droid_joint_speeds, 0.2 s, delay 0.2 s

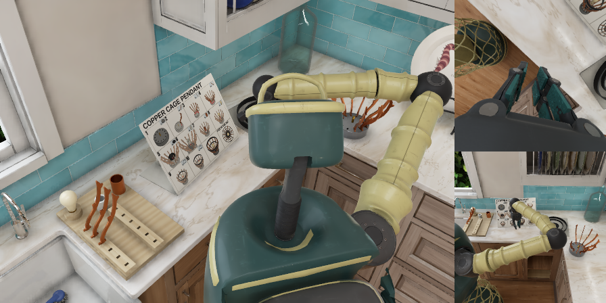R joints 117 48 75 124 -73 -84 12, 585 -132 203, 1 1 -100, 88 -48 1, 22. Torso joints 674. Base. Camera -445 258 1143, 72 -19 -66, -24 -97 1

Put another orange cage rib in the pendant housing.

[0.08, -0.56, 0.04, 0.03, 0.14, 0.19, 1.37, 0.80, -0.001, 0.000, 0.000, 0.00]
